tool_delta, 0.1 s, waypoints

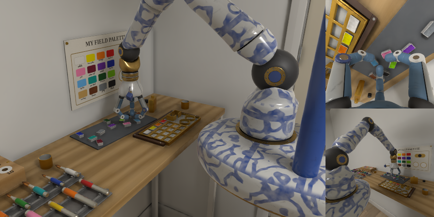R -111 435 991, 1 100 0, -89 1 45, 26, tips 0 -21 133, 18 11 133, -18 10 133. Base. Camera 474, 0 37 93, 100 -1 0

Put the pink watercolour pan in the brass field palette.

R511516505499501509501i500500500m501501500 B500500500
